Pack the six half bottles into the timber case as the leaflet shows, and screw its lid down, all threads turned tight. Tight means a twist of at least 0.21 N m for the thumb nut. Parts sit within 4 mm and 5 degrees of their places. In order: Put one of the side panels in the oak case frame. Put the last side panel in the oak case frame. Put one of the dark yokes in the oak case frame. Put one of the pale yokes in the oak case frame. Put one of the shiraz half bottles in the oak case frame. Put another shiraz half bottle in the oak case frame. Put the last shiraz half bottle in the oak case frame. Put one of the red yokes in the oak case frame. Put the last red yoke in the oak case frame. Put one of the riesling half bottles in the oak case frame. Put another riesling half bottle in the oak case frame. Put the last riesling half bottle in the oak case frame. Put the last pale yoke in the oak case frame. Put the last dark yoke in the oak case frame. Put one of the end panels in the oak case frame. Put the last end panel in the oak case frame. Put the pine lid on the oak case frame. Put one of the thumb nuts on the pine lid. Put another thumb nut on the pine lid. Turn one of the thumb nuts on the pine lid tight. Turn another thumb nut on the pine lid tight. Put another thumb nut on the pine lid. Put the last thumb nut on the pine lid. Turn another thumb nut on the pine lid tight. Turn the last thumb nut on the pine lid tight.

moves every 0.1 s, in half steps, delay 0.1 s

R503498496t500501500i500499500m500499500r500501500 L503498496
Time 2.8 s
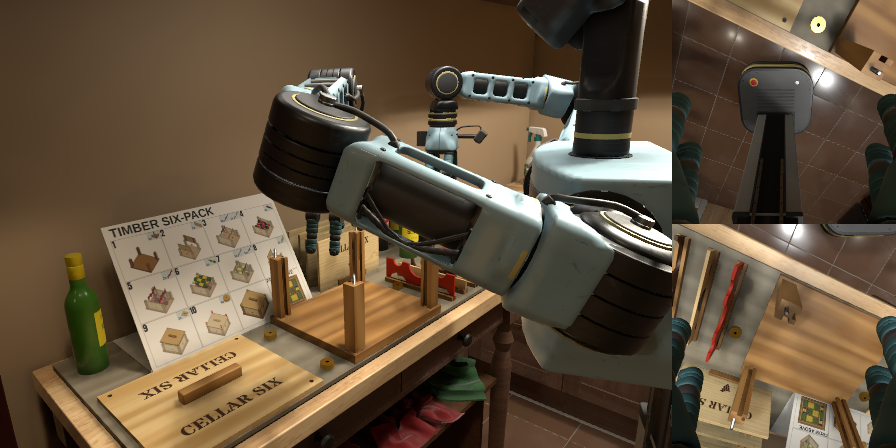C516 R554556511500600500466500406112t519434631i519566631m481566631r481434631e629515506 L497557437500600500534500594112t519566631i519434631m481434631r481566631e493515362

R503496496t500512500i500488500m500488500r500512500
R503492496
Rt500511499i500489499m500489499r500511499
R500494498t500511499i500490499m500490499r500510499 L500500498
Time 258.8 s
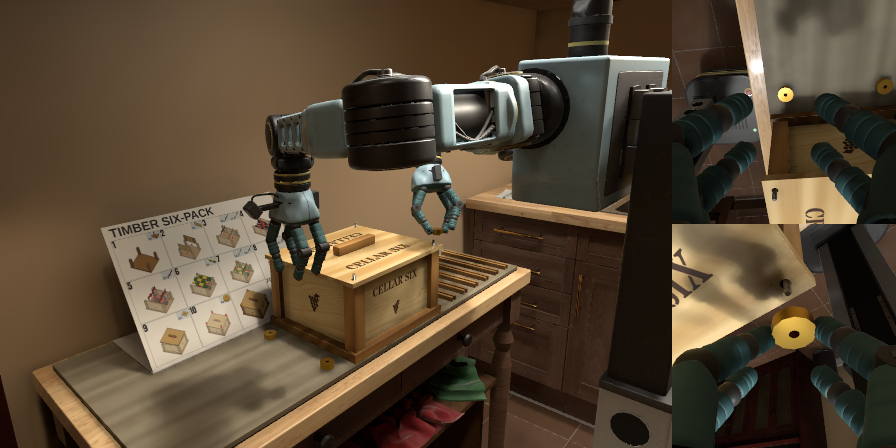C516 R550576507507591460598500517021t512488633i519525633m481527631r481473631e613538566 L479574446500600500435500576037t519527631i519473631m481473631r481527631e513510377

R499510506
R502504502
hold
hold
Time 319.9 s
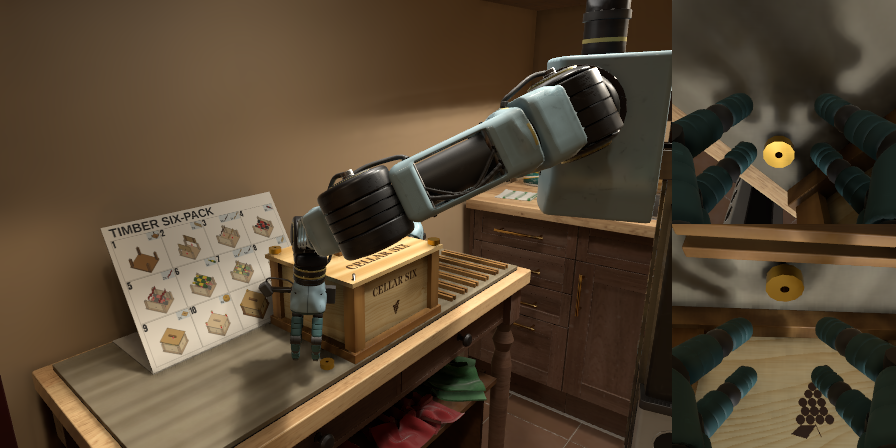C516 R533615546464583457577500436038t519473631i519527631m481527631r481473631e625544564 L481618457491600500500500600037t519527631i519473631m481473631r481527631e507537389

hold
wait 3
R500498498 L500500498
R499498496 L499500496
hold
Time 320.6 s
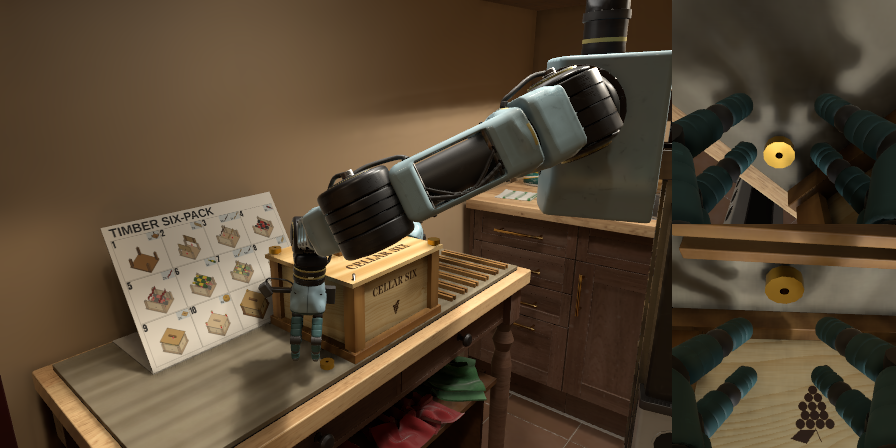C516 R533615546464583457577500436038t519473631i519527631m481527631r481473631e625544563 L481619457491600500500500600037t519527631i519473631m481473631r481527631e507537389

hold
hold
hold
R502518498
R503536496500498500500
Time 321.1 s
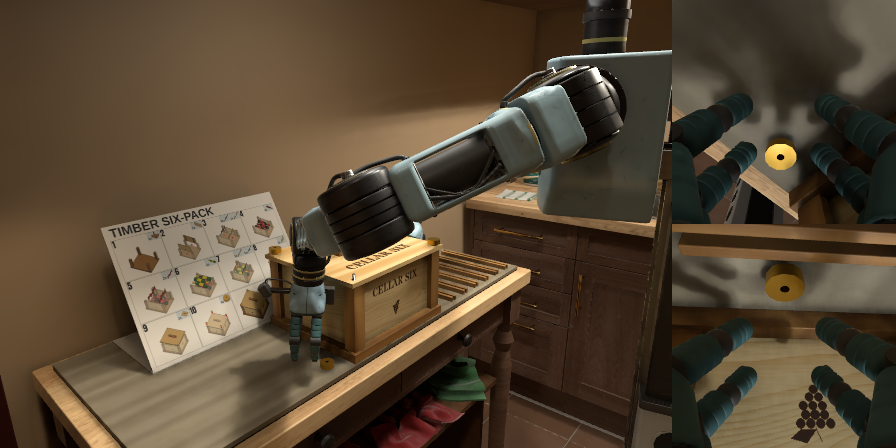C516 R533615545464583457577500436038t519473631i519527631m481527631r481473631e625544563 L480619457491600500500500600037t519527631i519473631m481473631r481527631e507537388

R503550496
R503548496
R503536496
hold
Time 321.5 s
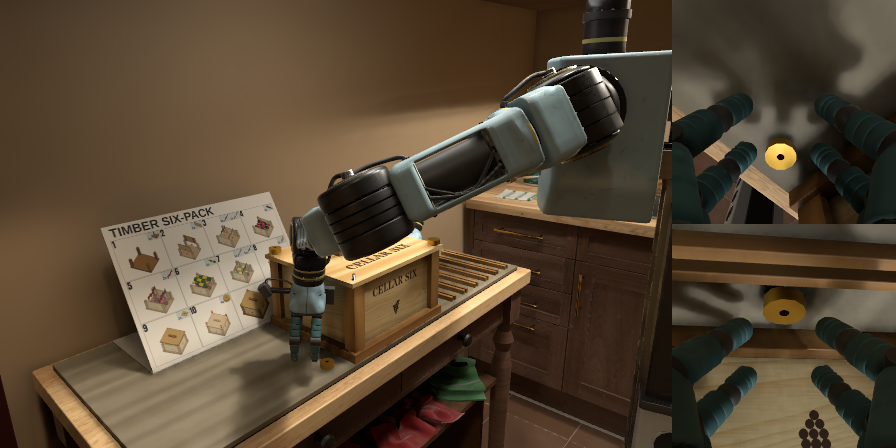C516 R533622545465583456577500436038t519473631i519527631m481527631r481473631e623547561 L480619457491600500500500600037t519527631i519473631m481473631r481527631e507537388

hold
hold
hold
Rt500508500i500492500
Rt500512500i500493501
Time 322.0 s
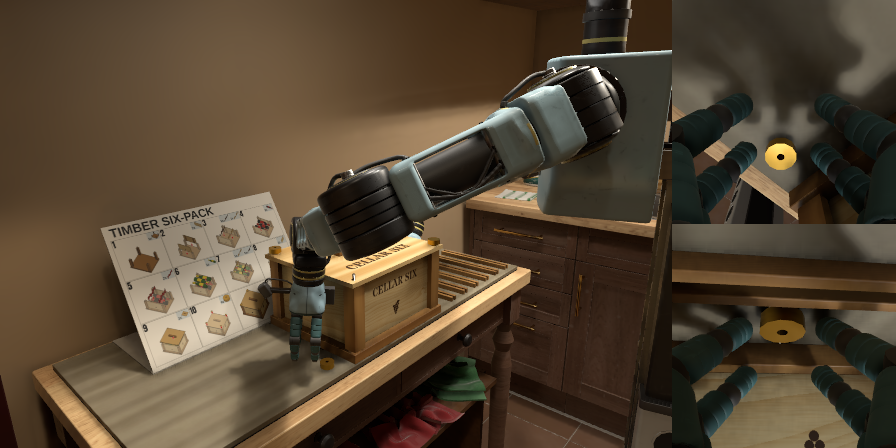C516 R533624545465583457577500436038t519473631i519527631m481527631r481473631e623548561 L480619457491600500500500600037t519527631i519473631m481473631r481527631e507537388

Rt500510500i500493501
Rt500507500i500493500
Rt500507499i500491499
Rt500508498i500490498
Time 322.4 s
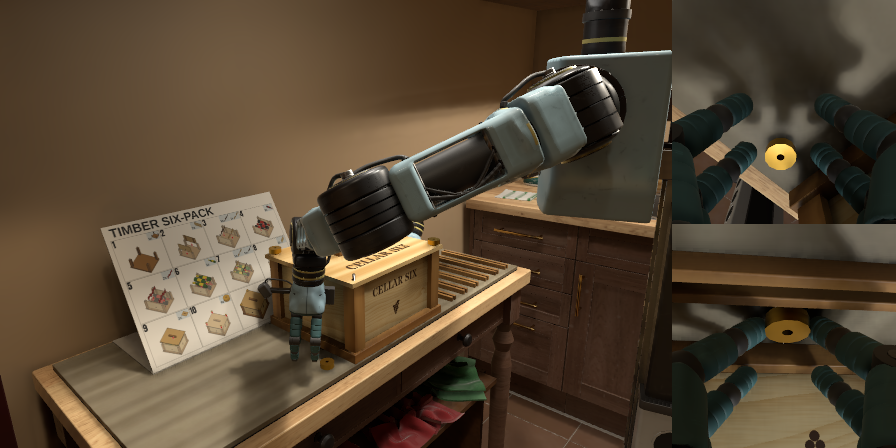C516 R533624545465583457577500436023t519483632i519522632m481527631r481473631e623548561 L480619457491600500500500600037t519527631i519473631m481473631r481527631e507537388

Rt500509497
Rt500510497
Rt500510496
hold
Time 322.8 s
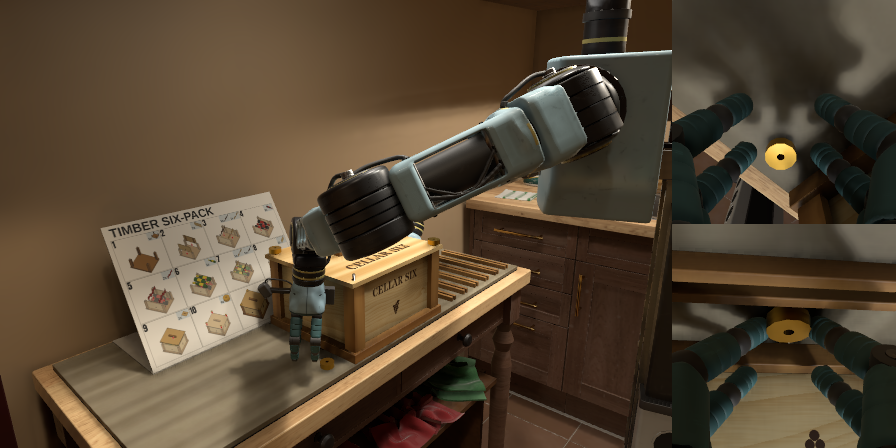C516 R533624545465583457577500436021t519484632i519522633m481527631r481473631e623548561 L480619457491600500500500600037t519527631i519473631m481473631r481527631e507537388

hold
R502474498
R502446500
R501410508
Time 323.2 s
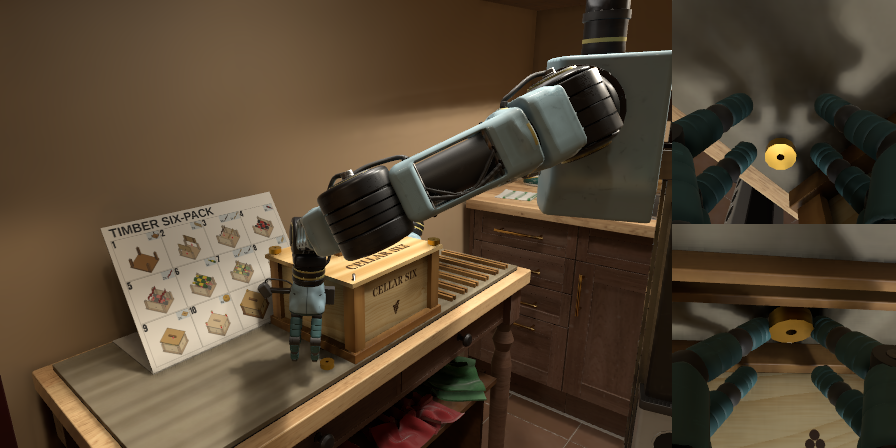C516 R533622545465583457577500436021t519486631i519523633m481527631r481473631e623546562 L480619457491600500500500600037t519527631i519473631m481473631r481527631e507537388

R501386518
R496364538
R486350553500498500500
R463342547500494500500
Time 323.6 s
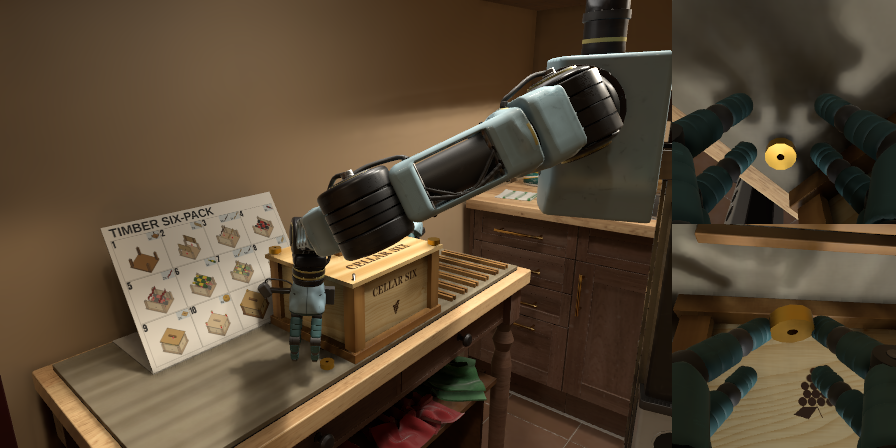C516 R533608547464583457577500436021t519486631i519523633m481527631r481473631e626541565 L480619457491600500500500600037t519527631i519473631m481473631r481527631e507537388

R437344529500490500500
R413362499500486500500e407468500
R401386475500484500500
R403414461500484500500
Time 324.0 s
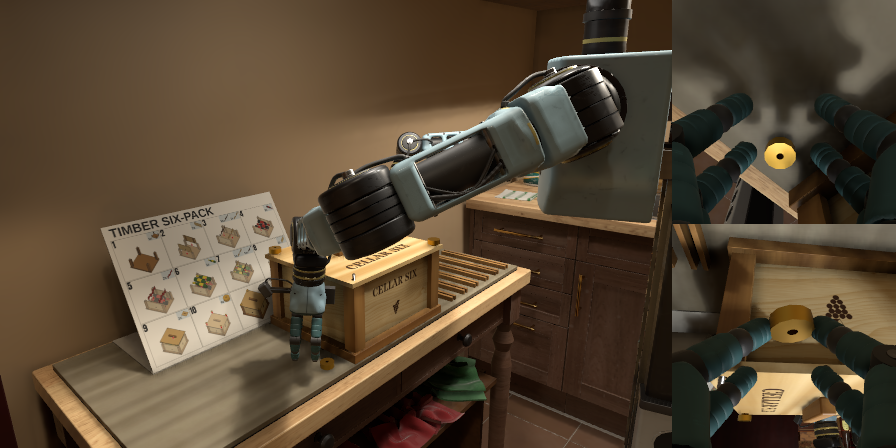C516 R523583553467583455580500440021t519486631i519523633m481527631r481473631e615534567 L480619457491600500500500600037t519527631i519473631m481473631r481527631e507537388

R411434460500484502500
R424448464500484502500 L502498498
R438460470502486502500
R462486486
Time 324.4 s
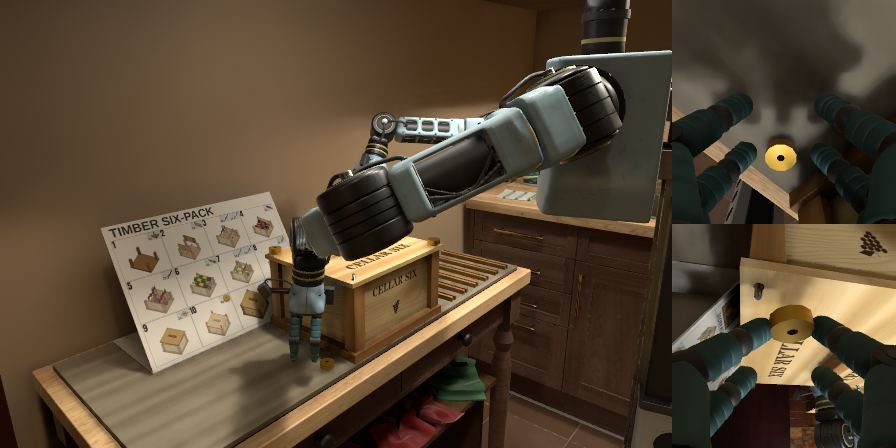C516 R510573548470583452585500447021t519486631i519523633m481527631r481473631e603532564 L480619457491600500500500600037t519527631i519473631m481473631r481527631e507536388

R482512497
R497520504500498500500
R503516505
hold
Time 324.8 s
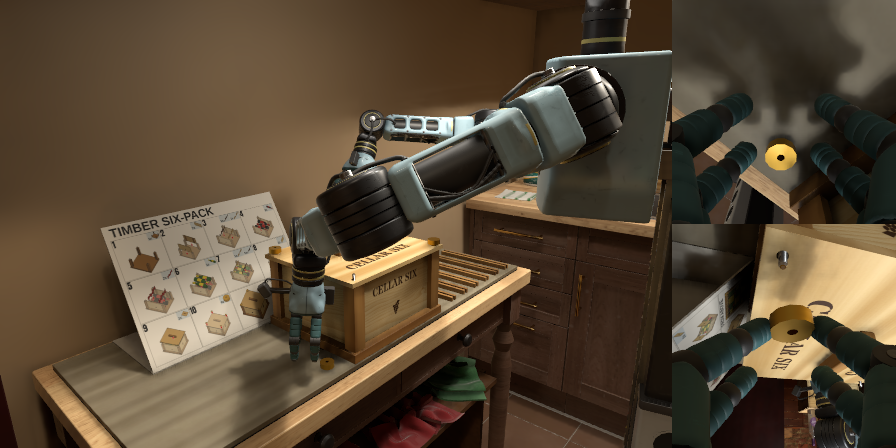C516 R505573546472583452587500450021t519486631i519523633m481527631r481473631e597531561 L480619457491600500500500600037t519527631i519473631m481473631r481527631e507536388

hold
hold
hold
R505506507
R506514517
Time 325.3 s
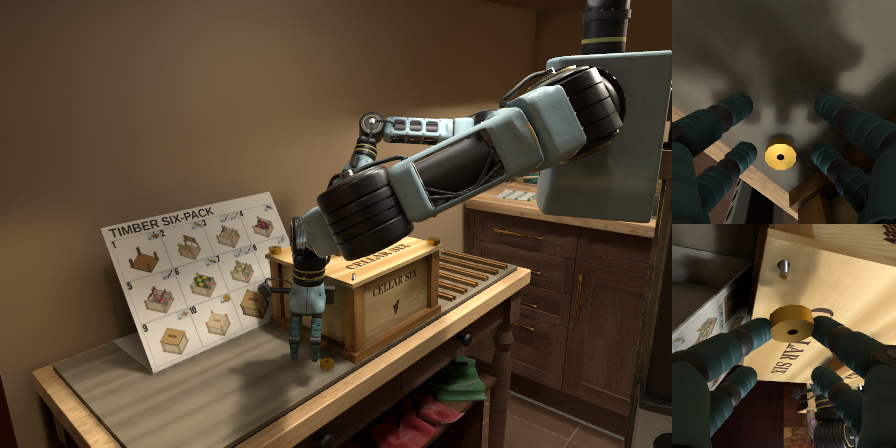C516 R505574547472583451587500450021t519486631i519523633m481527631r481473631e597531561 L480619457491600500500500600037t519527631i519473631m481473631r481527631e507536388

R507522519
R506524515
R505518507
hold
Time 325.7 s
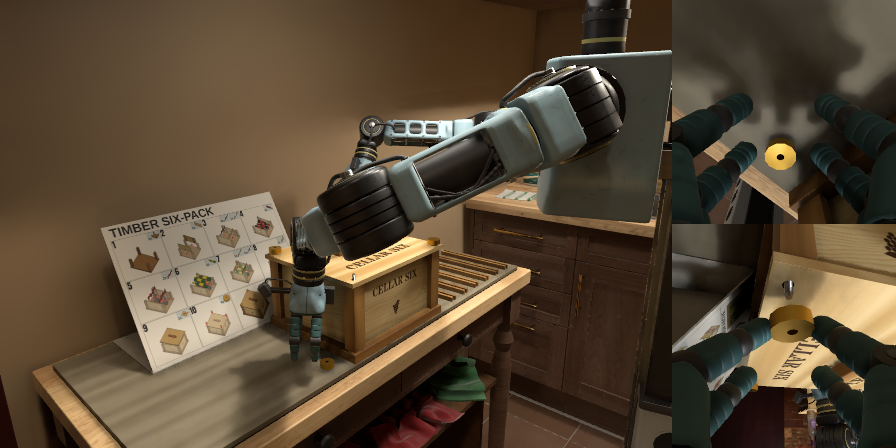C516 R506577550472583451587500450021t519486631i519523633m481527631r481473631e597532561 L480619457491600500500500600037t519527631i519473631m481473631r481527631e507536388

hold
hold
hold
R502500500
R502504500
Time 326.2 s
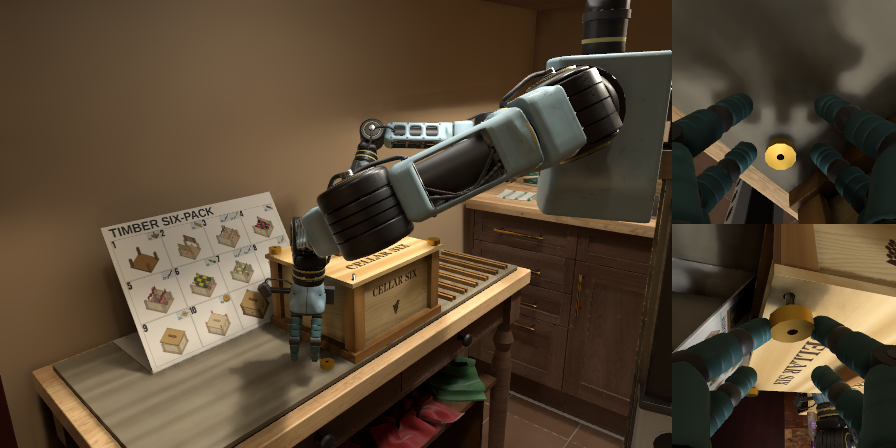C516 R506578550472583451587500450021t519486631i519523633m481527631r481473631e597532561 L480619457491600500500500600037t519527631i519473631m481473631r481527631e507536388

R502508500
R502510498
R502512498
R502512498
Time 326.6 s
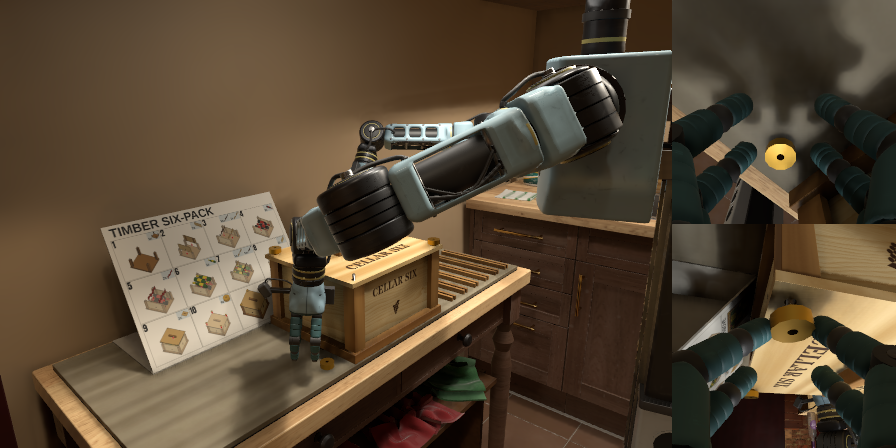C516 R506580550472583451587500450021t519486631i519524633m481527631r481473631e597533560 L480619457491600500500500600037t519527631i519473631m481473631r481527631e507536388

R502510498
hold
hold
hold
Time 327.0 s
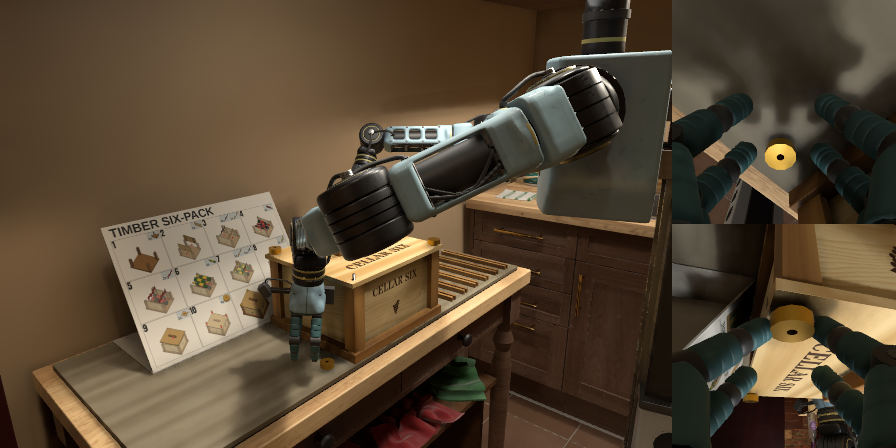C516 R506581550472583451587500450021t519486631i519523633m481527631r481473631e596533560 L480619457491600500500500600037t519527631i519473631m481473631r481527631e507536388

L514514498
L525530496
L533540495
L533540495
L525528498
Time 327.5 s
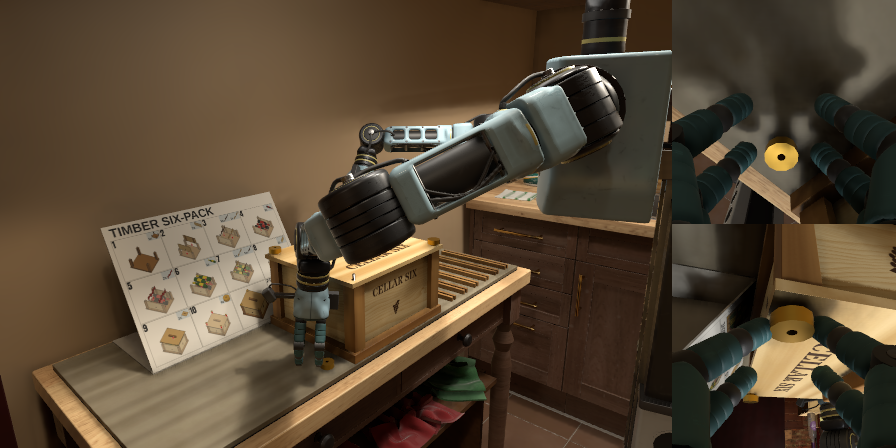C516 R506581550472583451587500450021t519486631i519523633m481527631r481473631e596533560 L483622457491600500500500600037t519527631i519473631m481473631r481527631e507538388

hold
hold
hold
hold
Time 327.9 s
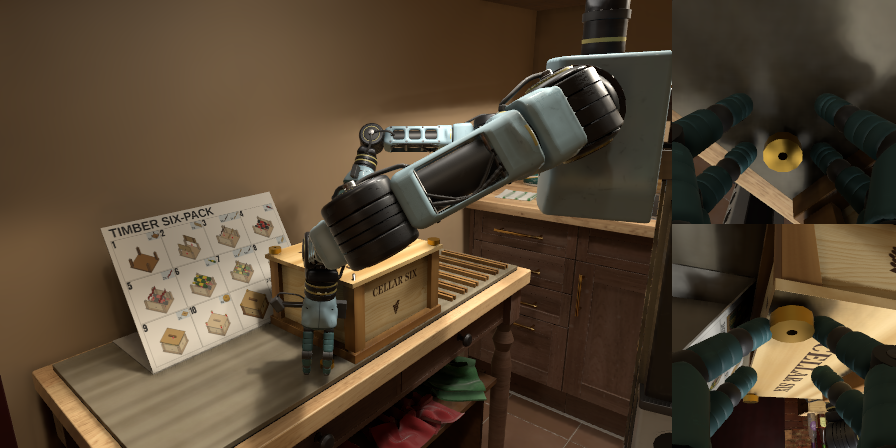C516 R506581550472583451587500450021t519486631i519523633m481527631r481473631e596533560 L486626456491600500500500600037t519527631i519473631m481473631r481527631e508540389

Lm500508500r500492500
Lm500507501r500493501
Lm500507501r500493501
Lm500508500r500493500
Lm500509499r500491499
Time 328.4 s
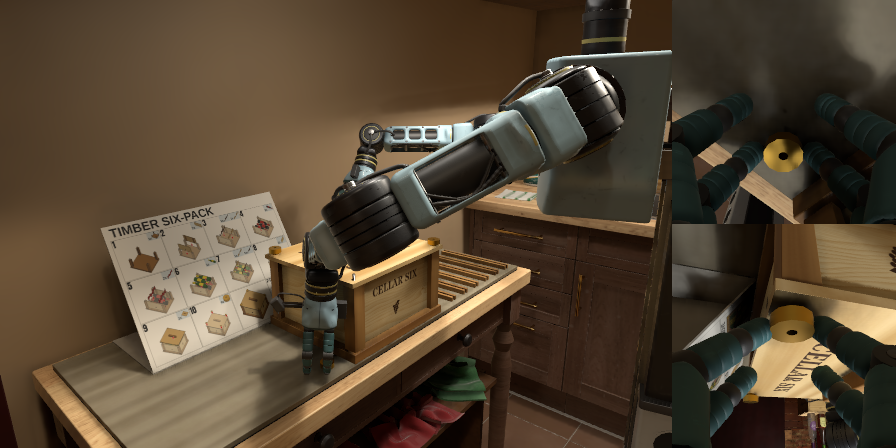C516 R506581550472583451587500450021t519486631i519523633m481527631r481473631e596533560 L486626456491600500500500600037t519527631i519473631m481479632r481521632e508540389

Lm500509498r500490498
Lm500509498r500488497
Lr500487496
hold
Lr500487496
hold
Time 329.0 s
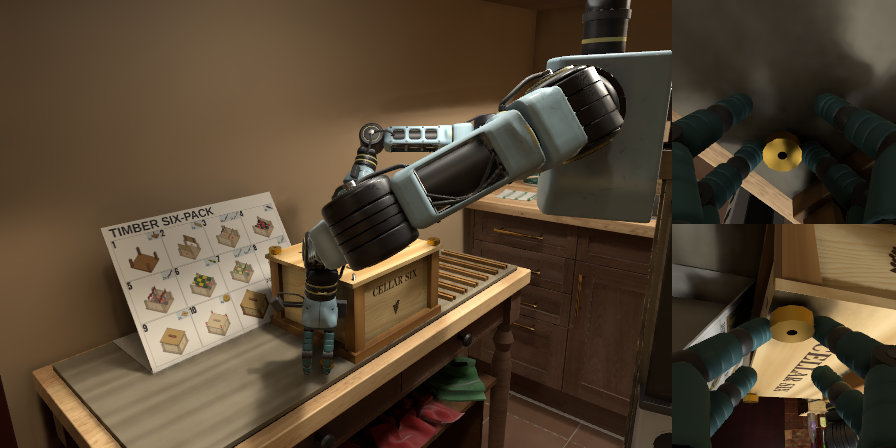C516 R506581550472583451587500450021t519486631i519523633m481527631r481473631e596533560 L486626457491600500500500600037t519527631i519473631m481479633r481519632e508540389

hold
L488482498
L474460498500498500500
L460430496500492500500
L458406494500480500500
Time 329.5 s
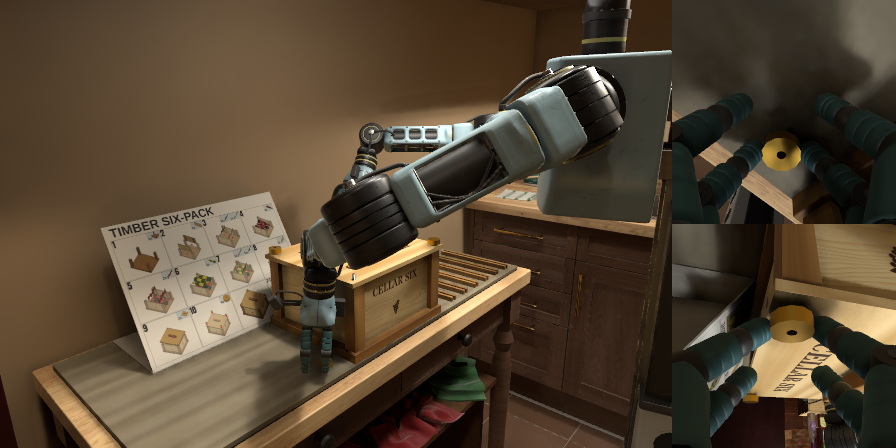C516 R506581550472583451587500450021t519486631i519523633m481527631r481473631e596533560 L484624456491600500500500600037t519527631i519473631m481479633r481518632e508539388

L479384489500456500500e487452480
L505372481500432500500
L530374478500414500500
L541382480500404500500
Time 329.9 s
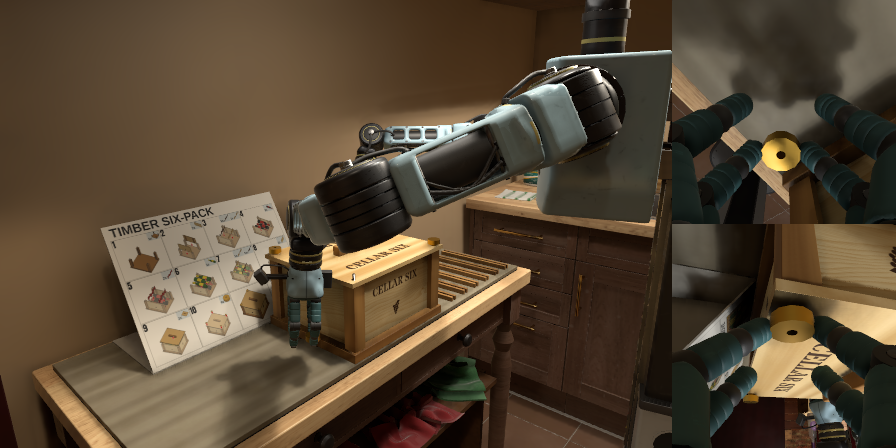C516 R506581550472583451587500450021t519486631i519523633m481527631r481473631e596533560 L480608455492600499482500598037t519527631i519473631m481478633r481518632e506532385

L544396486498400500500
L546408491498398498500
L545422497498398498500
L544432503500400498500
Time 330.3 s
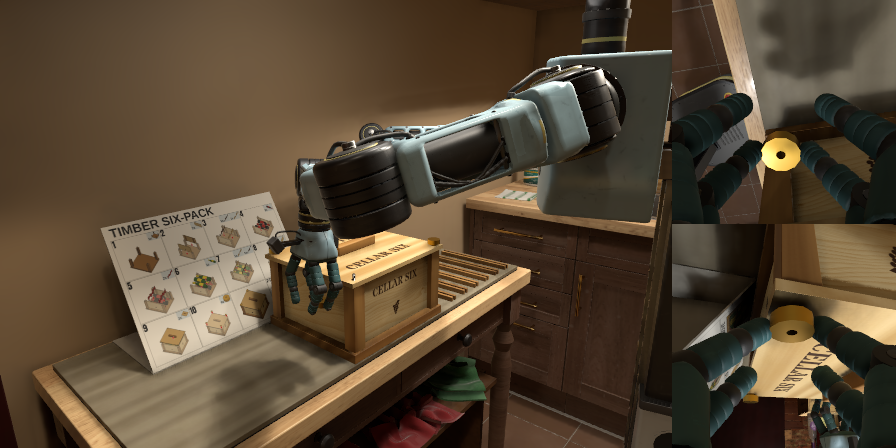C516 R506581550472583451587500450021t519486631i519523633m481527631r481473631e596533560 L486591453493600495436499577037t519527631i519473631m481478633r481518632e506527381

L542442506498402500500
L537450510498408500500
L535460511498414500500
L530466513500420500500
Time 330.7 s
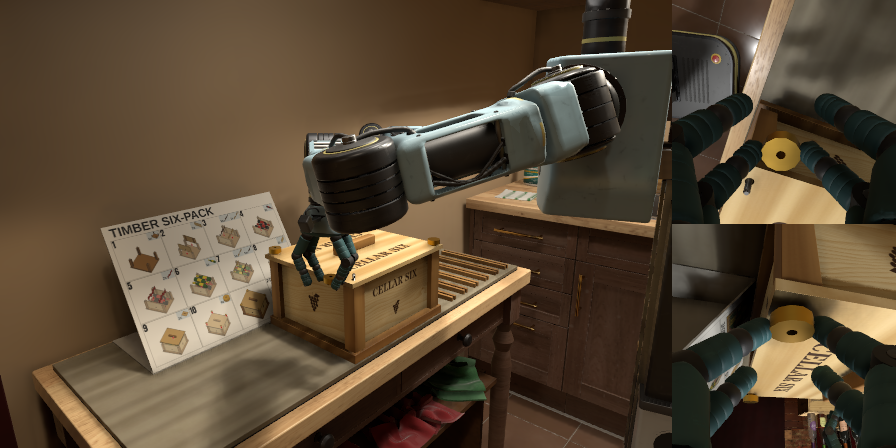C516 R506581550472583451587500450021t519486631i519523633m481527631r481473631e596533560 L492581453497600492406500534037t519527631i519473631m481478633r481518632e505526382

L528472514500424498500e493492519
L526476516500428498500e495498519
L526480516500432498500e495498519
L524482518500436500500
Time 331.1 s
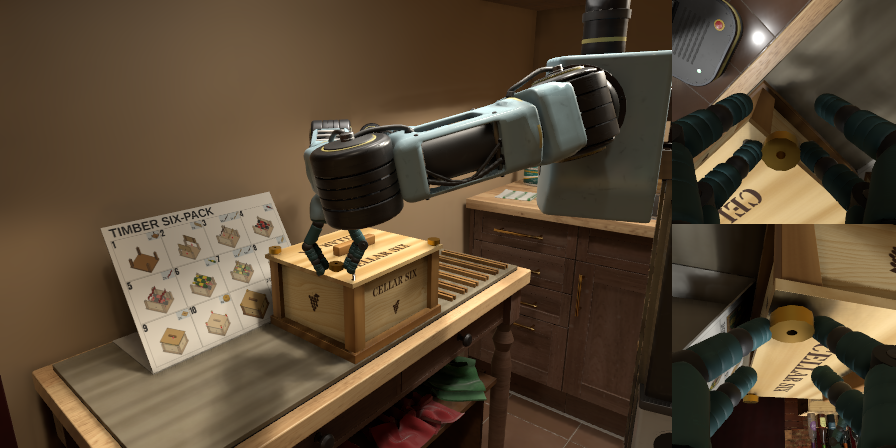C516 R506581550472583451587500450021t519486631i519523633m481527631r481473631e596533560 L496577455501600492400500493037t519527631i519473631m481478633r481518632e504526384

L522484517500440500500
L520486517500444500500
L518488517500448500500
L518490515500450500500
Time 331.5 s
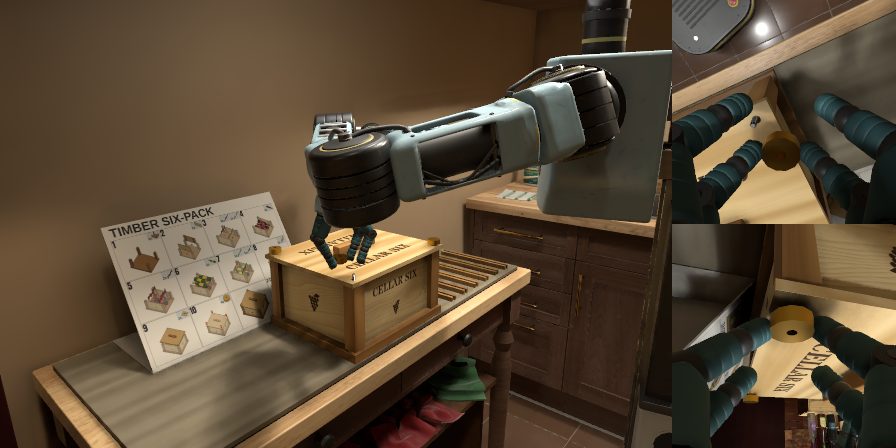C516 R506581550472583451587500450021t519486631i519523633m481527631r481473631e596533560 L499574458503600492408500461037t519527631i519473631m481478633r481518632e504526386

L516490515500452500500
L516492517500454500500
L516492517500456500500
L514494516500458500500
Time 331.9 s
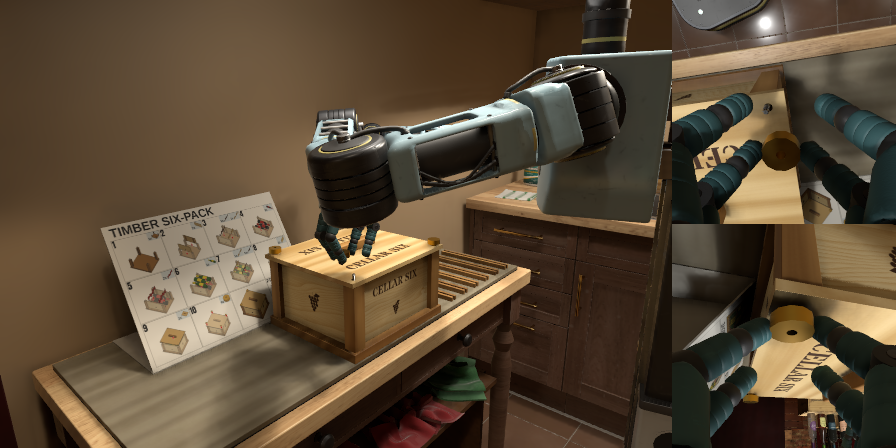C516 R506581550472583451587500450021t519486631i519523633m481527631r481473631e596533560 L502573461505600493422500438037t519527631i519473631m481478633r481518632e503526389

L514496514502458500500
L513500510502460500500
L514514504
L515526496500484500500
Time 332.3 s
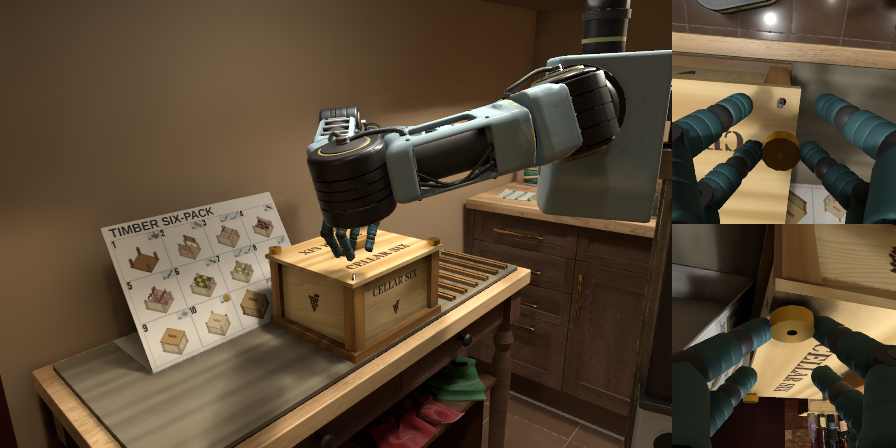C516 R506581550472583451587500450021t519486631i519523633m481527631r481473631e596533560 L504572464507600495438500422037t519527631i519473631m481478633r481518632e503527390

L513526494
hold
L505506497
hold
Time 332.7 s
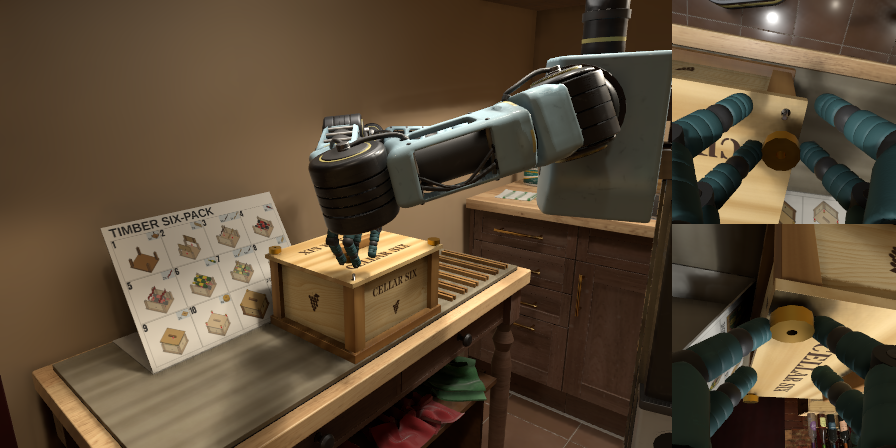C516 R506581550472583451587500450021t519486631i519523633m481527631r481473631e596533560 L505576463507600495443500418037t519527631i519473631m481478633r481518632e504529390

hold
L510514489
L517526482
L519526483
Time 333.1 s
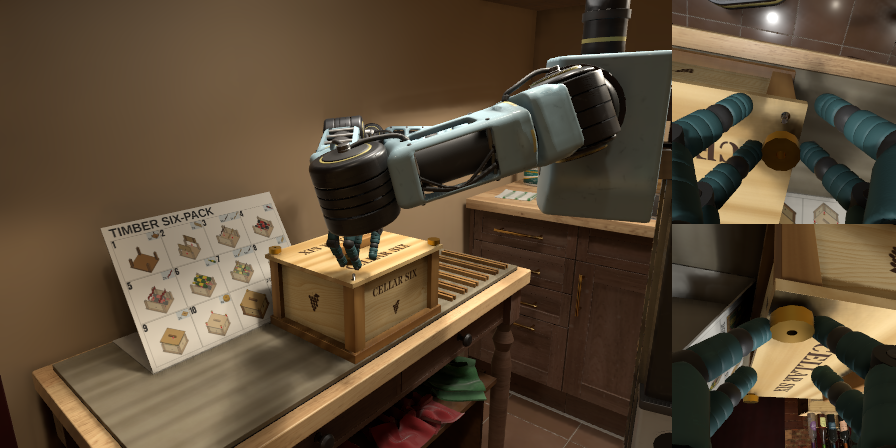C516 R506581550472583451587500450021t519486631i519523633m481527631r481473631e596533560 L506577463507600495443500418037t519527631i519473631m481478633r481518632e504529389

hold
hold
hold
hold
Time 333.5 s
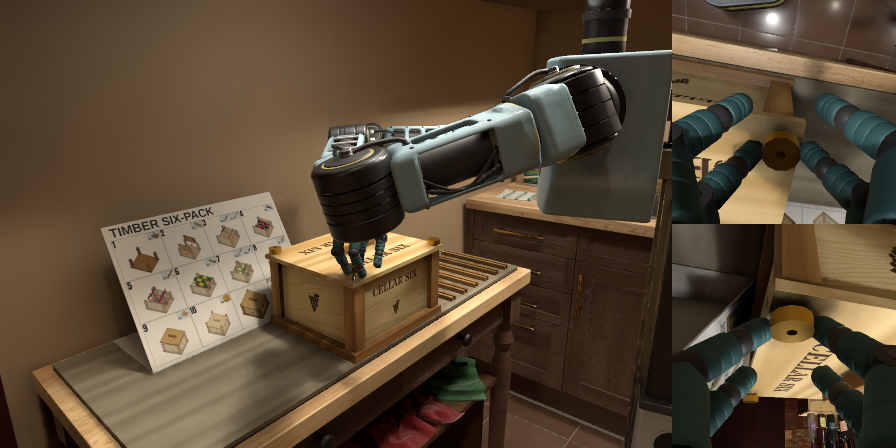C516 R506581550472583451587500450021t519486631i519523633m481527631r481473631e596533560 L507580461507600495443500418037t519527631i519473631m481478633r481518632e505530387

L502500498
L502504498
L502508498
L502512500
L502512500
L502512500
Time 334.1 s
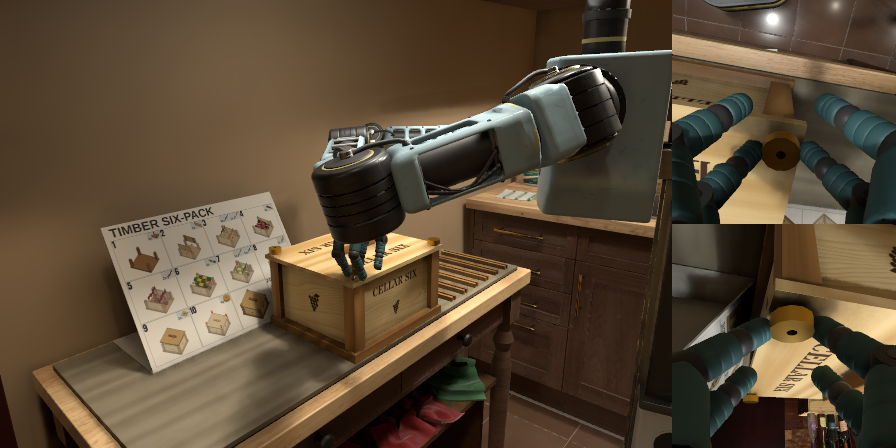C516 R506581550472583451587500450021t519486631i519523633m481527631r481473631e596533560 L508581461507600495443500418037t519527631i519473631m481478633r481518632e505531387

L502512498
hold
hold
hold
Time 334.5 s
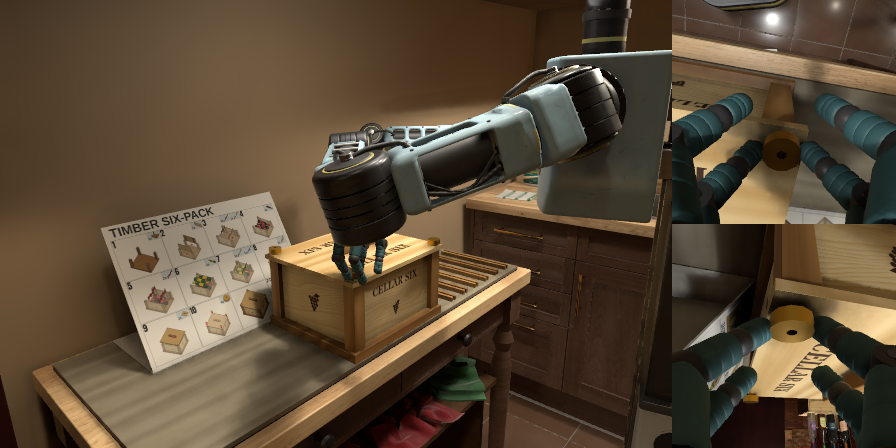C516 R506581550472583451587500450021t519486631i519523633m481527631r481473631e596533560 L508583461507600495443500418037t519527631i519473631m481479633r481518632e505531387

L502498498
R502498498
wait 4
R502500498500498500500t500499500i500493499 L502500500500498500500m500506499r500498499
R502498498500496500500t500499500i500499500 L502500500500496500500m500501500r500499500
R502498498500486500500t500499500i500502500m500502500r500498500 L502500500500494500500t500502500i500498500m500498500r500502500
R503500496504472501500t500497500i500504500m500505500r500495500 L502500498502494502500t500501500i500499500m500497500
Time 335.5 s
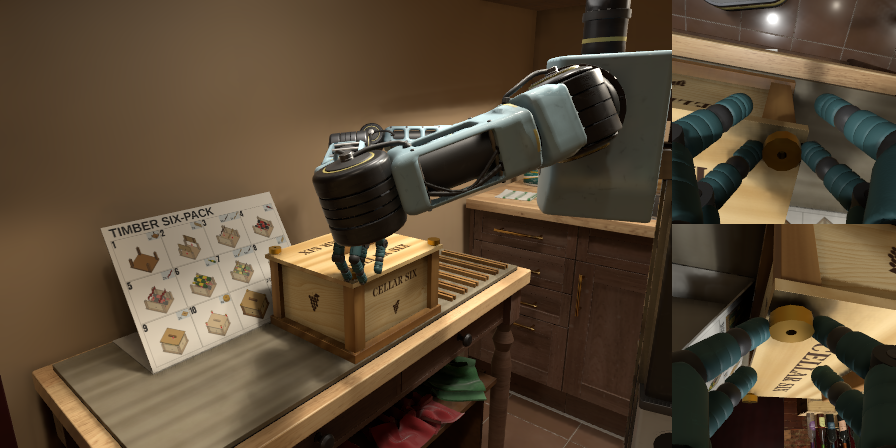C516 R506581550473583451587500451023t519485631i519524633m481527631r481473631e596533560 L508583461507600495444500417037t519527631i519473631m481478633r481519632e505531387

R505502491517438496500t500490500i500506499m500505500r500495500 L502494498508494513500t500499500i500502500
R510502485531406495500i500503498m500501500r500499500 L507488497515492524500i500503500
R515502482543380496500i500500498m500496500r500504500 L507480497516490527500t500499500
R518502485550366501500i500498499m500495500r500505500 L507478495513490520500
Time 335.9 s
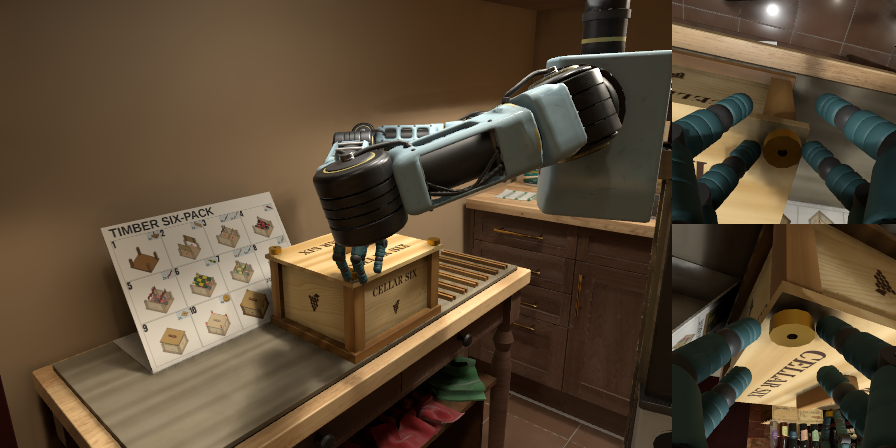C516 R507582550486586451597501475036t519477631i519529633m481531631r481469631e589531556 L508582461502600498447500415037t519526631i519474631m481476633r481521632e505531385

R524502491551360510500i500498499 L502482500508490511500m500497499r500504499
R525502498550358518500 L497488504505490507500r500506499
R525504506543358523500 L490494511502490502500m500498498r500505499
R525504510533360525500i500499500 L484498514500490502500t500499500m500500499
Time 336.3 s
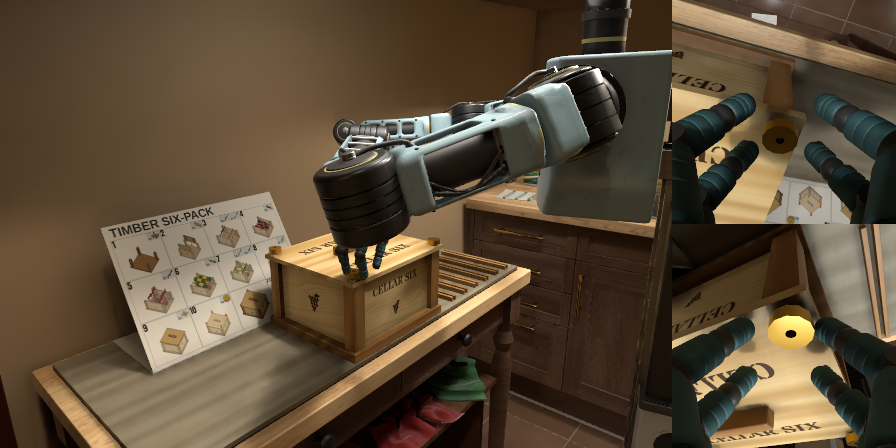C516 R510583548511597480584502554036t519474631i519526631m481526631r481474631e582525552 L507580461493600504452500412035t519526631i519475631m481473632r481525632e506530383

R522504515519360521500 L477498517500490500500
R516502517508358513500 L475500517500490500500
R510500518503358505500 L473498516500490500500
R503500519500358500500 L474500514500490500500r500499500
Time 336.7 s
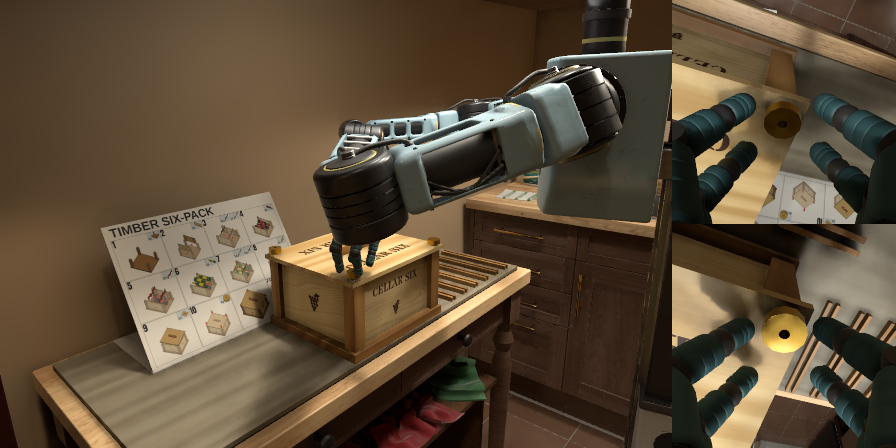C516 R513584551508600498525500597035t519474631i519526631m481526631r481474631e586524556 L504579464493600504457500410034t519525631i519475631m481474632r481526631e505531386

R499500520500358500500 L478498511500490500500
R495498519500358500500 L485500506500490502500
R493498517500358500500 L491506503500490502500
R490498515500358500500 L498514500502490502500
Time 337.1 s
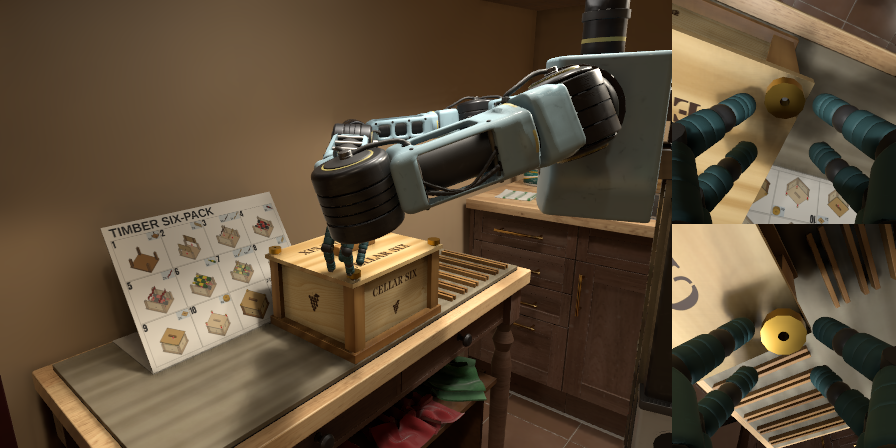C516 R513584554507600504460500592035t519474631i519526631m481526631r481474631e585523556 L500580466493600503461500408034t519525631i519475631m481474632r481526631e505531387

R488498510500358500500 L500522498502490500500
R487498508500364500500 L500524498500490500500
R489498504502400500500 L500518498500494500500
R493498503502440500500
